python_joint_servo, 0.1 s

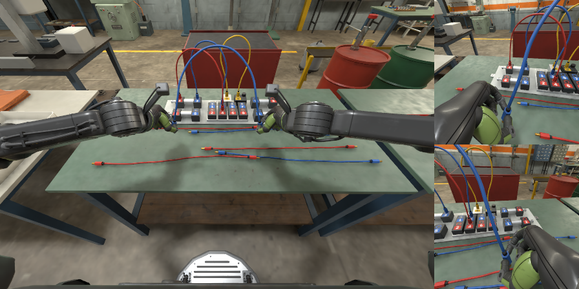R joints 99 54 -103 125 -136 65 -57, 511 -142 149, 25 48 -84, 88 -47 0, 3, tips 18 34 107, 19 58 108, 7 45 62, -10 44 56, -22 41 51. L joints 87 54 -89 124 43 -70 118, 513 145 152, 26 -47 -84, -88 -47 0, 3, tips 18 -34 107, 18 -58 108, 7 -46 62, -10 -44 55, -22 -42 51. Torso joints 410. Base. Head 0 49. Camera 105 1 526, 66 0 -75, 0 -100 0
right.servo_j([1.722, 0.941, -1.789, 2.175, -2.367, 1.133, -0.986])
right.gripper.move(0.003)
right.move_thumb(0.018, 0.034, 0.107)
right.move_index(0.019, 0.058, 0.108)
right.move_middle(0.007, 0.045, 0.062)
right.move_ring(-0.010, 0.044, 0.056)
right.move_little(-0.022, 0.041, 0.051)
left.servo_j([1.525, 0.951, -1.549, 2.172, 0.757, -1.223, 2.052])
left.gripper.move(0.003)
left.move_thumb(0.018, -0.034, 0.107)
left.move_index(0.018, -0.058, 0.108)
left.move_middle(0.007, -0.046, 0.062)
left.move_ring(-0.010, -0.044, 0.055)
left.move_little(-0.022, -0.042, 0.051)
torso.move(0.410)
base.move(0.000, 0.000, 0.000)
head.move(0.001, 0.850)

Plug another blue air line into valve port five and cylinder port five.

right.servo_j([1.726, 0.948, -1.788, 2.190, -2.370, 1.139, -0.981])
right.gripper.move(0.000)
right.move_thumb(0.020, 0.045, 0.101)
right.move_index(0.021, 0.048, 0.102)
right.move_ring(-0.010, 0.044, 0.055)
right.move_little(-0.022, 0.042, 0.051)
left.servo_j([1.528, 0.956, -1.548, 2.186, 0.755, -1.231, 2.058])
left.gripper.move(0.000)
left.move_thumb(0.019, -0.046, 0.099)
left.move_index(0.021, -0.048, 0.102)
left.move_middle(0.007, -0.046, 0.061)
left.move_ring(-0.010, -0.043, 0.055)
left.move_little(-0.021, -0.042, 0.050)
base.move(0.032, 0.013, 0.000)
